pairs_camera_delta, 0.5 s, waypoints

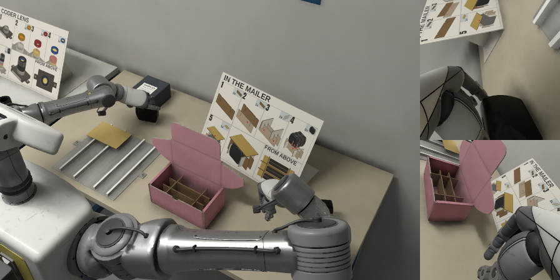R 159 204 1341, 2 73 68, -23 -66 71, 4, tips 16 36 134, 17 64 136, 6 48 80, -11 44 71. L -253 -131 1875, 20 14 97, -97 -11 22, 54, tips 11 -3 135, 17 -100 137, 7 -47 69, -11 -46 61. Base. Camera 1257, -1 -73 -68

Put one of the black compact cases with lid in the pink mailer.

R: position x=+0 y=+0 z=+0 rotation rx=-0.1 ry=+0.1 rz=-0.1 grip=-1 thumb thumb_x=+0 thumb_y=+0 thumb_z=+0 index index_x=+0 index_y=+1 index_z=+0 middle middle_x=+0 middle_y=+0 middle_z=+0 ring ring_x=+0 ring_y=+0 ring_z=-1 | L: position x=-11 y=+18 z=-93 rotation rx=+0.1 ry=+0.0 rz=+0.0 grip=-14 thumb thumb_x=+0 thumb_y=-18 thumb_z=+0 index index_x=+0 index_y=+17 index_z=+1 middle middle_x=+0 middle_y=-1 middle_z=-1 ring ring_x=+0 ring_y=+0 ring_z=+0
